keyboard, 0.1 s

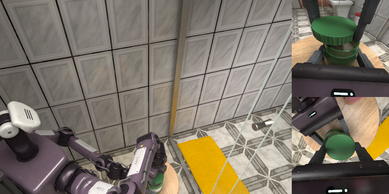R 39 988 487, 0 100 0, 55 0 83, 75. L 34 1056 474, 93 33 -17, -18 0 -98, 79. Camera 1530, -1 69 72, 100 1 0

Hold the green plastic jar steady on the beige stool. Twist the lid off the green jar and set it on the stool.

R> d6 r1 w11 e4 x10 L> x10
